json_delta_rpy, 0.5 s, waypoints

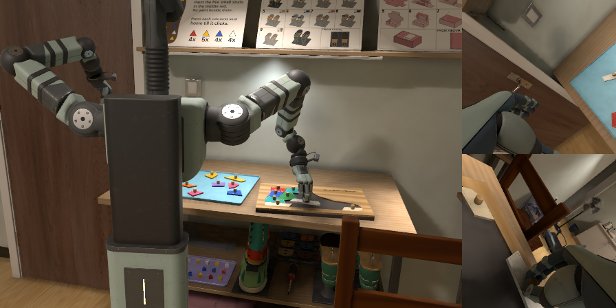R 288 -467 832, -2 -2 -100, -98 -21 3, 7, tips 13 27 105, 21 46 106, 6 47 105, -9 35 53. L 440 298 1117, 0 0 -100, -100 0 0, 81, tips 13 10 103, 18 -89 104, 3 -89 105, -11 -90 102. Base. Camera -1097 -281 1364, 96 6 -26, 6 -100 2

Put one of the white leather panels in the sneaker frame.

{"right": {"position": {"x": 0.1, "y": 0.8, "z": -7.0}, "rotation": {"roll": 0.1, "pitch": -0.2, "yaw": 0.0}, "grip": 0.00, "thumb": {"thumb_x": 1.0, "thumb_y": 3.6, "thumb_z": -0.9}, "index": {"index_x": -0.8, "index_y": -2.7, "index_z": -0.9}, "middle": {"middle_x": -0.1, "middle_y": -0.8, "middle_z": -0.4}, "ring": {"ring_x": 0.0, "ring_y": 0.0, "ring_z": -0.1}}, "left": {"position": {"x": 0.4, "y": 0.4, "z": -0.2}}}
